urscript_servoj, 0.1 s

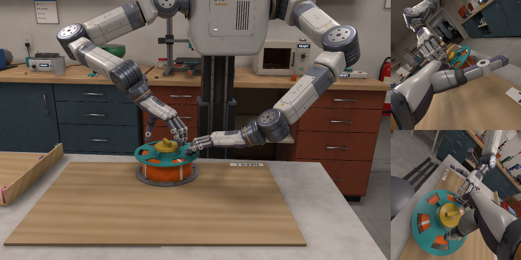R joints 8 68 -35 118 86 -50 -49, 372 -247 919, 1 1 -100, 25 97 1, 95, tips 13 -7 124, 23 103 125, 5 102 126, -13 97 122, -27 97 106. L joints 70 11 -120 70 -10 36 65, 416 -111 857, -14 -37 -92, 34 85 -40, 86, tips 120 -12 55, 21 -112 122, 0 -114 120, -14 -120 116, -34 -118 92. Torso joints 819. Base. Camera 1322 -275 1280, -94 12 -33, 12 99 1
servoj([0.1446, 1.1935, -0.6163, 2.0520, 1.4986, -0.8729, -0.8511]) # right
rq_move(3) # right
set_thumb([0.013, -0.007, 0.124]) # right
set_index([0.023, 0.103, 0.125]) # right
set_middle([0.005, 0.102, 0.126]) # right
set_ring([-0.013, 0.097, 0.122]) # right
set_little([-0.027, 0.097, 0.106]) # right
servoj([1.2191, 0.1864, -2.1022, 1.2266, -0.1717, 0.6335, 1.1295]) # left
rq_move(28) # left
set_thumb([0.120, -0.012, 0.055]) # left
set_index([0.021, -0.112, 0.122]) # left
set_middle([0.000, -0.114, 0.120]) # left
set_ring([-0.014, -0.120, 0.116]) # left
set_little([-0.034, -0.118, 0.092]) # left
set_torso([0.819])
set_base([0.000, 0.000, 0.0000])

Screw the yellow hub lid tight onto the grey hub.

servoj([0.0696, 1.3666, -0.5352, 2.1688, 1.5287, -0.7288, -0.7506]) # right
rq_move(6) # right
set_thumb([0.015, -0.009, 0.124]) # right
set_index([0.022, 0.102, 0.125]) # right
set_middle([0.004, 0.102, 0.125]) # right
set_ring([-0.012, 0.102, 0.122]) # right
set_little([-0.027, 0.101, 0.104]) # right
servoj([1.2559, 0.1878, -2.1264, 1.2652, -0.1811, 0.6115, 1.1604]) # left
rq_move(33) # left
set_index([0.022, -0.110, 0.123]) # left
set_middle([0.001, -0.116, 0.121]) # left
set_ring([-0.013, -0.119, 0.116]) # left
set_base([0.000, 0.000, 0.0001])
